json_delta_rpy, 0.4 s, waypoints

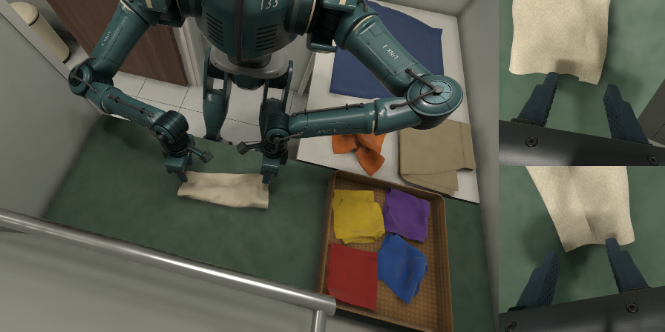R 427 -115 847, 17 1 -99, 99 0 17, 51. L 388 134 850, 20 1 -98, -98 -1 -20, 50. Base. Camera 638 89 1530, -36 -2 -93, -17 99 5

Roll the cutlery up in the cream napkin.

{"right": {"position": {"x": 19.1, "y": 0.1, "z": 4.2}, "rotation": {"roll": -0.2, "pitch": 4.1, "yaw": 0.5}, "grip": 0.56}, "left": {"position": {"x": 27.6, "y": 0.6, "z": 3.5}, "rotation": {"roll": -0.1, "pitch": 4.7, "yaw": 0.5}, "grip": 0.57}, "base": {"forward": 0.0, "left": -0.1, "turn_left": 0.0}}
